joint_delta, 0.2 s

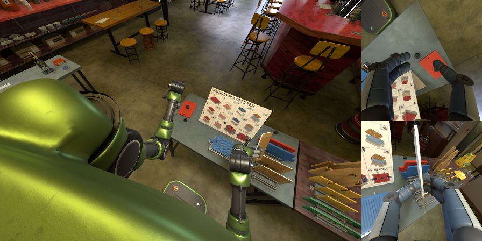R joints -26 -14 129 -22 -67 105, 508 -192 284, 68 -64 -37, -42 -75 51, 0, tips 0 -7 144, 12 7 146, -12 7 146. L joints 14 16 103 -22 -86 -149, 573 386 232, 0 0 -100, 64 77 0, 46, tips 0 32 146, 12 -31 147, -12 -31 147. Torso joints 748. Base. Camera 93 38 920, 47 29 -84, 53 -85 0

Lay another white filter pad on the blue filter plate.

R435460458435558386501t500528482i500477487m500477488 L500500500500500500501t500500500i500500500m500500500 B500500500
